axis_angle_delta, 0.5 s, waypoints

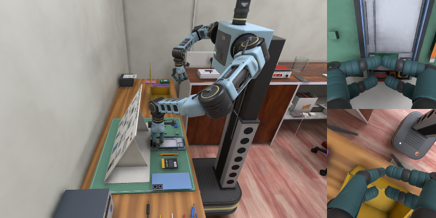R 271 -291 141, -12 -7 -99, -51 86 0, 0, tips 1 0 133, 19 13 106, -19 13 105, -19 -12 105. L 444 209 26, 0 0 -100, -1 100 0, 0, tips 19 6 109, 19 -7 108, -19 -13 109, -19 13 109. Base. Camera 458 913 676, -5 -84 -54, -100 5 2

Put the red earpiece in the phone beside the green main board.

right position: 0.0 0.0 0.0; thumb: 0.0 0.0 0.0; index: 0.0 0.0 0.0; middle: 0.0 0.1 0.0; ring: 0.0 0.1 0.0
left position: 0.1 -0.2 -0.8; thumb: 0.0 -0.1 -0.1; index: 0.0 0.2 -0.1; middle: 0.0 0.3 -0.2; ring: 0.0 -0.3 -0.2
base: 0.0 0.0 0.0
